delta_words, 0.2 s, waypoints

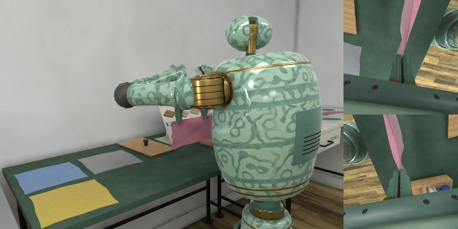R 149 251 1312, 0 100 0, -63 0 78, 2. L 24 248 1213, 0 100 1, 63 1 -78, 2. Base. Camera 466, -1 18 98, 100 3 0

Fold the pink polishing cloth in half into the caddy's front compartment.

R right 0 close 2 L right 0 close 2 B500444500
